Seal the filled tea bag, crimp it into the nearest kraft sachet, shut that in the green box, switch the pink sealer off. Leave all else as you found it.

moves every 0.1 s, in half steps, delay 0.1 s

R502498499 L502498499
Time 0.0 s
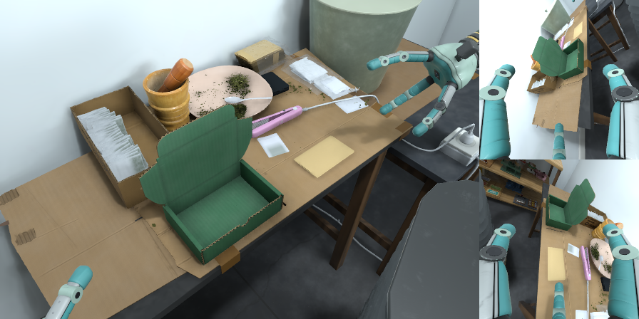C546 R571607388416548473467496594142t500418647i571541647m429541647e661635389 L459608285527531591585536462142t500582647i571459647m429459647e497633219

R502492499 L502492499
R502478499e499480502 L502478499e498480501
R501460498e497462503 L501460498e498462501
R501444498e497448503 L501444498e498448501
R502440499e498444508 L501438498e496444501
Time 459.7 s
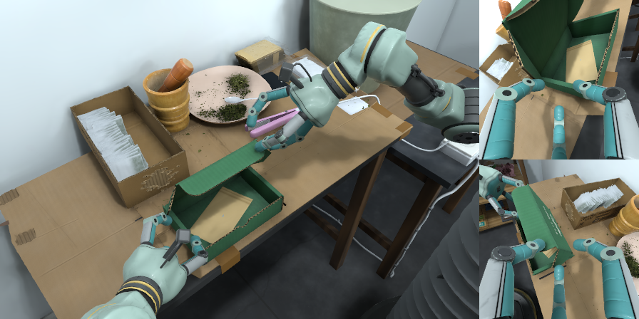C546 R510616374426566488511530595052t500466646i529517647m471517647e611617387 L469641335512549586599503485052t500534647i530483646m471483647e527629263

hold
Rt500501501 Li502499501
hold
hold
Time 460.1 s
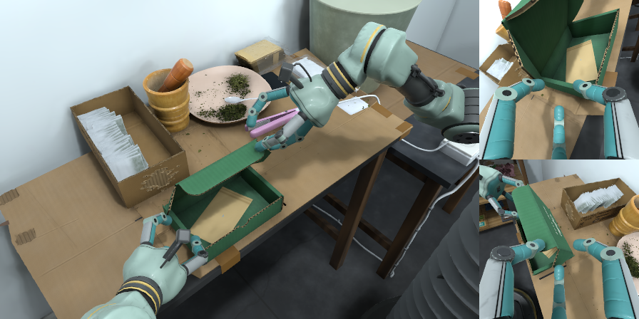C546 R510616374426566488511530595052t500466646i529517647m471517647e611617387 L469641335512549586599503485052t500534647i530483647m471483647e527629263

hold
hold
hold
Li501499501
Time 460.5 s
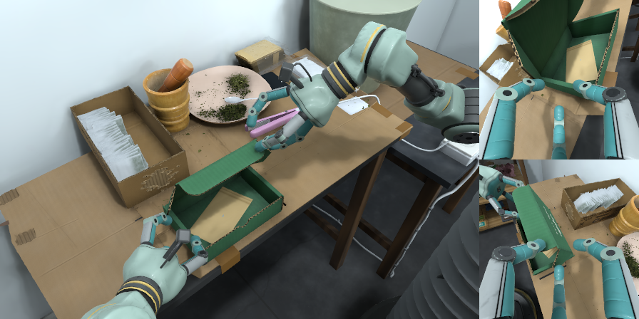C546 R510616374426566488511530595052t500466647i529517647m471517647e611617387 L469641335512549586599503485052t500534647i530483647m471483647e527629263

hold
hold
hold
Li501499500
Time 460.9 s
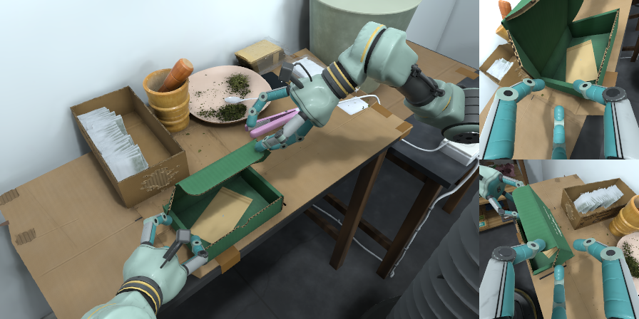C546 R510616374426566488511530595052t500466647i529517647m471517647e611617387 L469641335512549586599503485052t500534647i530483647m471483647e527629263

hold
hold
hold
hold
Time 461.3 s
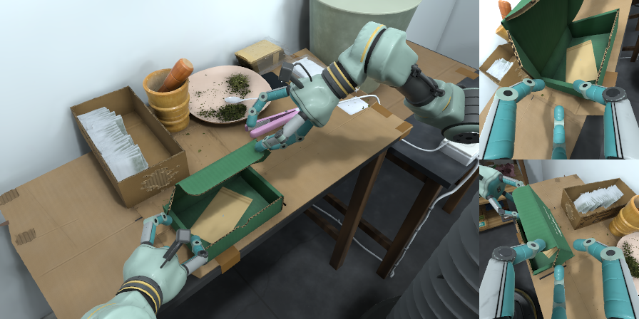C546 R510616374426566488511530595052t500466647i529517647m471517647e611617387 L469641335512549586599503485052t500534647i530483647m471483647e527629263

Li501499500
Rt500499500
hold
hold
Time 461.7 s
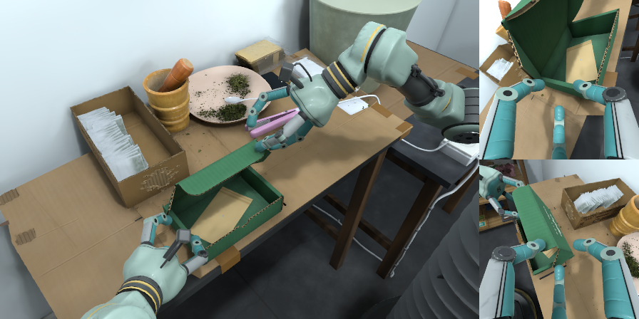C546 R510616374426566488511530595052t500466647i529517647m471517647e611617387 L469641335512549586599503485052t500534647i530483647m471483647e527629263

Li501500500
hold
hold
hold
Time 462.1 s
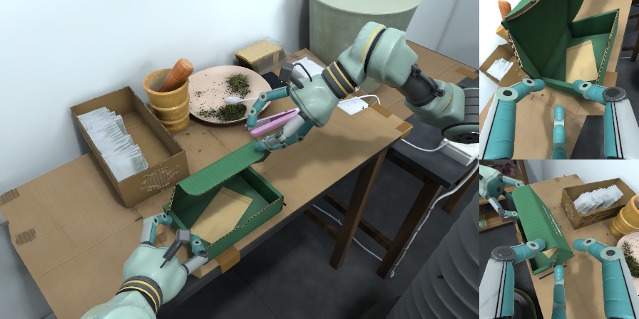C546 R510616374426566488511530595052t500466647i529517647m471517647e611617387 L469641335512549586599503485052t500534647i530483647m471483647e527629263

Rt500501500
hold
hold
hold
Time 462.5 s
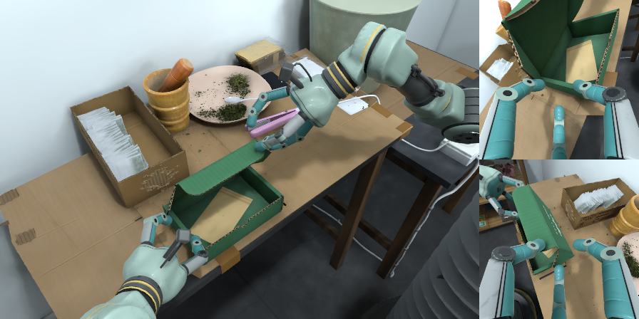C546 R510616374426566488511530595052t500466647i529517647m471517647e611617387 L469641335512549586599503485052t500534647i530483647m471483647e527629263

hold
hold
hold
hold
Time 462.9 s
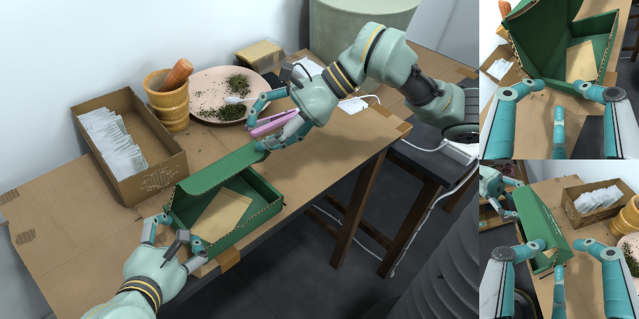C546 R510616374426566488511530595052t500466647i529517647m471517647e611617387 L469641335512549586599503485052t500534647i530483647m471483647e527629263

Li500500499
hold
hold
Li500500501
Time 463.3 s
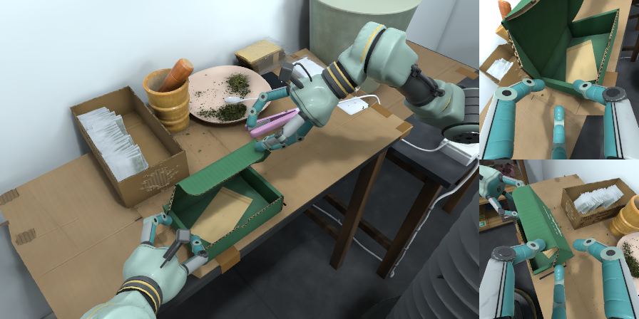C546 R510616374426566488511530595052t500466647i529517647m471517647e611617387 L469641335512549586599503485052t500534647i530483646m471483647e527629263

Li500500501
hold
hold
hold
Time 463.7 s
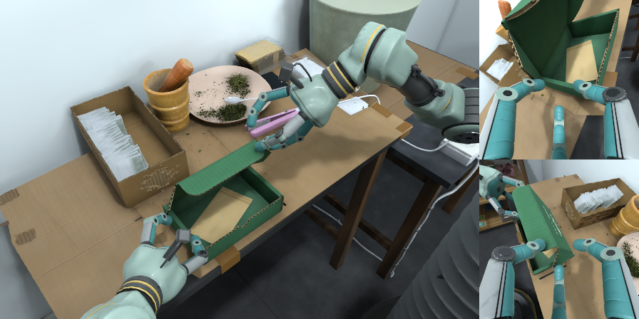C546 R510616374426566488511530595052t500466647i529517647m471517647e611617387 L469641335512549586599503485052t500534647i530483647m471483647e527629263

Lt500503501
hold
hold
hold
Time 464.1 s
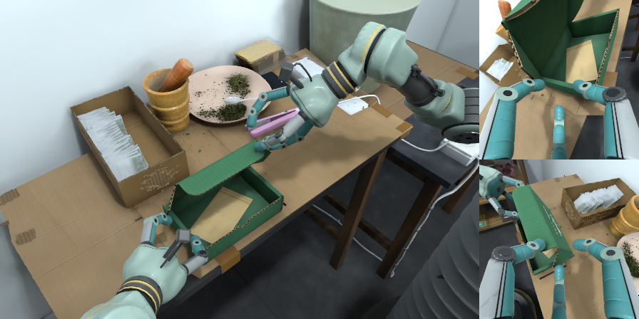C546 R510616374426566488511530595052t500466647i529517647m471517647e611617387 L469641335512549586599503485052t500534647i530483647m471483647e527629263

hold
hold
hold
hold
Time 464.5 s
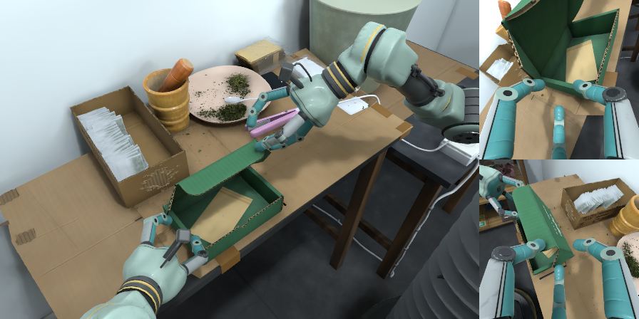C546 R510616374426566488511530595052t500466647i529517647m471517647e611617387 L469641335512549586599503485052t500534647i530483647m471483647e527629263

hold
hold
R499502498497498503500 L505508504491512508500
R498504493494496507500 L505508510486524513500
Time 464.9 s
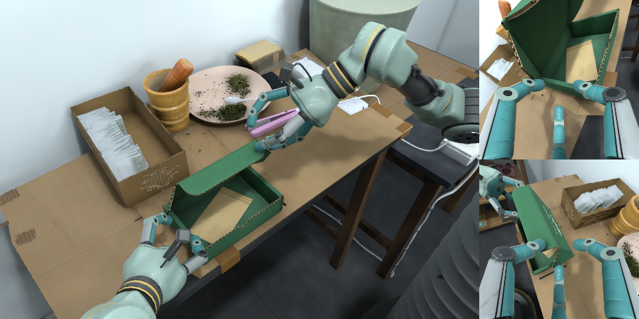C546 R510616374426566488511530595052t500466647i529517647m471517647e611617387 L469641335512549586599503484052t500534647i529483647m471483647e527629263

R495508490491494508500 L505506512483534516500
R495508490491492508500 L506506514483536516500t500504501
R495510490491492508500t500499500 L506506514482536518500i506497502
R495510490491492508500m499499500 L507506512482536518500i508496502
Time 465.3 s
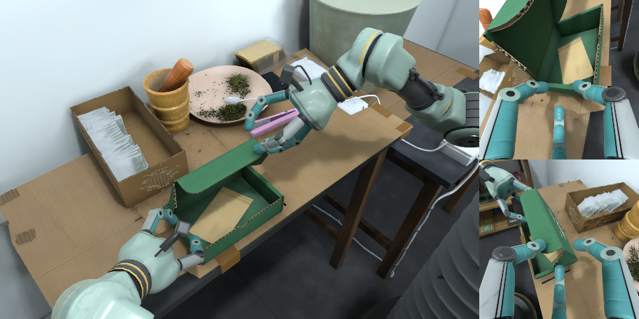C546 R508617372423561482506535593051t500467646i529517647m472517647e612618387 L470641337524557579594508466047t500533646i524486645m471483647e521623264

R495510488491492510500 L507506512482536518500t500505501i509495502e464466537
R495510488491494508500m498499500 L507506512483534516500i510494502e470470539
R496508493494496507500 L504508507488524513500i510493502
L503508503i510492503
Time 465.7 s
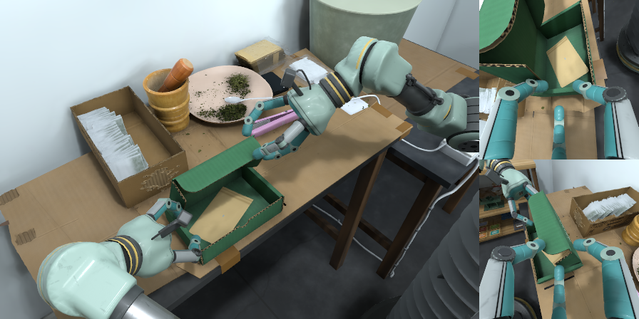C546 R508619370421556475500541591052t500466646i529517647m470517647e614621385 L471640339534567567583512446049t500533646i527487645m471483647e514616269

hold
R501500498 L502510499497502503500i507493502
Rm501500500 Li505493501
Rt500504499i493496498m506497499
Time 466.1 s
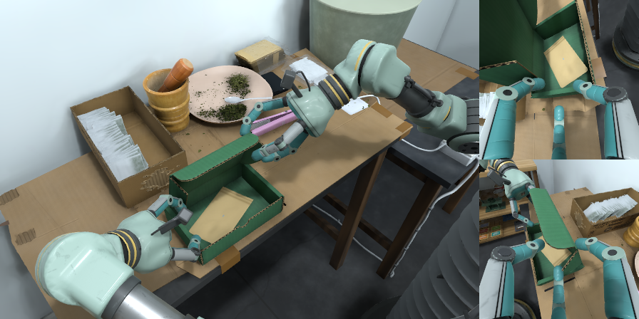C546 R507619370421555475499541591055t500466647i532519647m469517647e614622385 L471640339535568564582512444053t500534646i532483647m471483647e512615271

Rt500507498i489493497m510495497
Rt500499500i498499500m500501500 Lt500500501i497503499m504502499
Lt500495499i490508497m508504497
Rt500496501i503502501 Lt500492498i486510495m511506496
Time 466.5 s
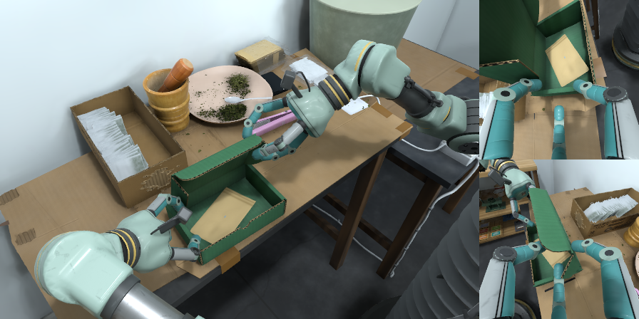C546 R507619370421555474499541591046t500468646i527516646m474515645e614622385 L471640339535568564582512444052t500534646i531480647m472484646e512614271

Ri502501501 Li491507497m507504498
Lt500495500i499502500m500500501
Lt500501502i504499502m496498502
Lt500503501i506498502m495497501
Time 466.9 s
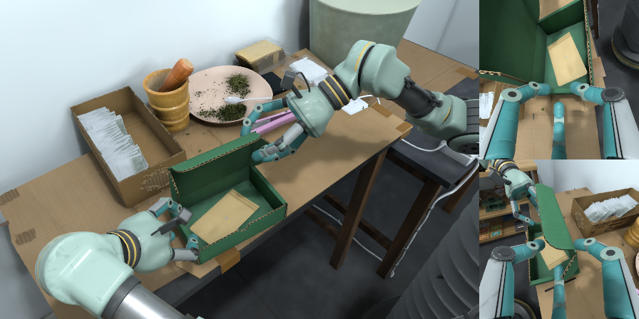C546 R507619370421555474499541591052t500466646i530518647m471517646e614622385 L471641339535568564582512443035t500528645i520487644m479488644e512615271

Ri499499499 Lt500503501i506498502m496498501
Lt500504501i506498501m496498501
Li505497501
Ri498498499
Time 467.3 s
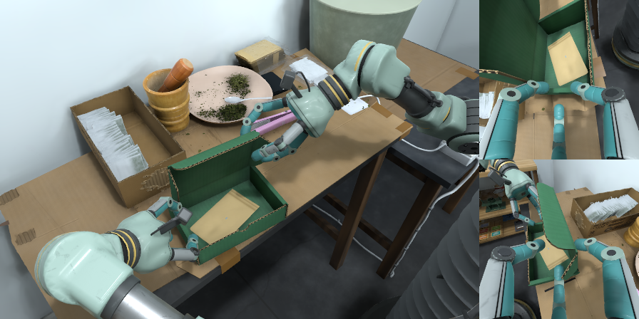C546 R507619370421555474499541591052t500466646i530518647m471517646e614622385 L471641339535569564582512443042t500529645i524487645m474485646e512615271

Li504497501m498499500
Lt500504502
Li504498501
Ri498497499
